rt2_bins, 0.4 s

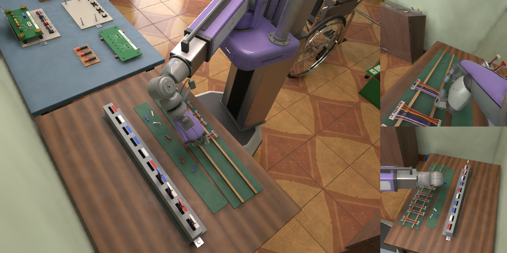R 416 404 854, -35 -4 -94, -13 99 1, 5, tips 17 30 104, 18 65 105, 6 36 86, -9 31 78, -18 32 70. Base. Camera 703 803 1593, -30 -50 -81, -90 43 7

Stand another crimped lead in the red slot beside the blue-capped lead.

0 119 124 114 125 140 129 240 128 128 128 128 128 128 128 128 128 128 128 128 128 128 128 128 128 128
